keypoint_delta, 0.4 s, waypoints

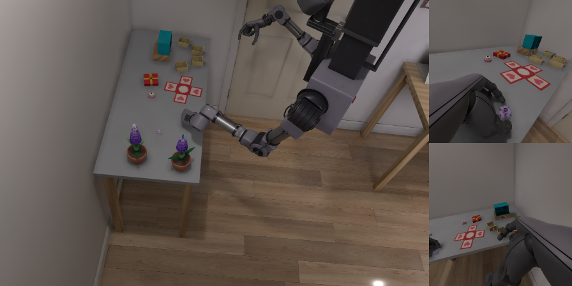R 328 1292 1658, -27 77 -58, -86 8 50, 45, tips 15 5 124, 24 87 126, 5 44 74, -11 40 66, -27 37 59. L 65 1521 1280, 34 76 55, 89 -7 -45, 21, tips 15 -21 125, 23 -71 126, 5 -43 74, -11 -40 66, -27 -38 59. Base. Camera 2296, 9 80 59, 99 -11 0

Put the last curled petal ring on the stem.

R500501500504499497497500501t500499500i500500500m500500499r500500500l500500500 L501502500479502510517498490t500492500i500508500m500500500r500500500l500500500 B500500500
